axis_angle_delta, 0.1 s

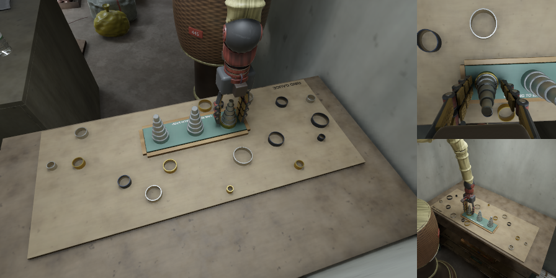R 432 271 62, 0 0 -100, 74 -68 0, 62. Camera 887 446 635, -50 -27 -83, -51 86 3

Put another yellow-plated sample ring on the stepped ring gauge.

position: 0.0 -0.3 2.4; rotation: -0.01 0.01 1.00 5.0
